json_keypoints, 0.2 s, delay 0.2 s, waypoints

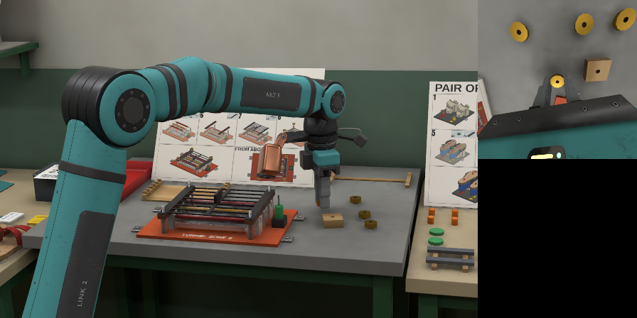R 814 -127 30, 1 0 -100, -71 -70 0, 24. Camera -598 -880 598, 79 54 -28, 55 -83 -4
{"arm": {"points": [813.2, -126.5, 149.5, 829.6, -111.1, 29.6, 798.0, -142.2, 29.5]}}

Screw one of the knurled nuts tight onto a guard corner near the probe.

{"arm": {"points": [773.6, -63.0, 223.9, 777.6, -53.5, 104.0, 769.8, -71.9, 103.9]}}
